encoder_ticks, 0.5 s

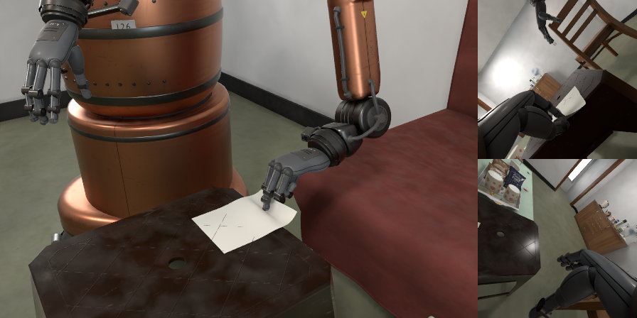R joints 4 86 31 110 40 -70 -54, 425 66 632, 0 0 -100, 100 0 0, 81, tips 13 -10 103, 18 89 104, 3 90 105, -11 90 102. L joints 64 99 -1 47 -117 -66 20, 375 353 453, 35 -36 -86, -63 59 -50, 0, tips 13 -32 104, 14 -45 105, 5 -36 61, -8 -34 54. Torso joints 27. Camera 962 437 847, -87 -20 -46, -20 98 -3
2097,3023,2399,3295,2503,1253,1437,81,13,-10,103,18,89,104,3,90,105,-11,90,102,2774,3178,2038,2588,713,1300,2274,0,13,-32,104,14,-45,105,5,-36,61,-8,-34,54,27

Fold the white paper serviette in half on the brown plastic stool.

2097,3023,2399,3295,2503,1253,1437,81,13,-10,103,18,89,104,3,90,105,-11,90,102,2772,3168,2040,2605,715,1304,2269,0,13,-36,103,14,-42,104,5,-37,56,-8,-35,51,27
